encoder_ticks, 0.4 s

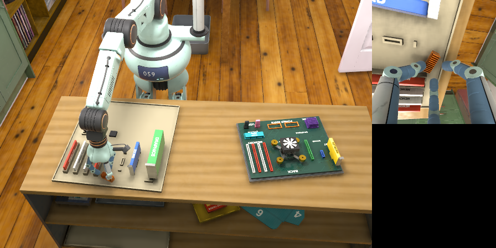R joints 6 65 45 -1 61 17, 708 -83 57, 10 -3 -99, 92 -39 10, 35, tips 0 -26 147, 22 13 147, -22 13 146. Torso joints 320. Base. Camera 1472 325 1176, -67 -9 -74, -9 100 -4
2119,2782,2557,2037,2743,2243,35,0,-26,147,22,13,147,-22,13,146,320,0,0,2048

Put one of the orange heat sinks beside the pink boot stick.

2118,2806,2548,2031,2725,2247,35,0,-25,147,22,13,146,-22,12,146,320,0,0,2048
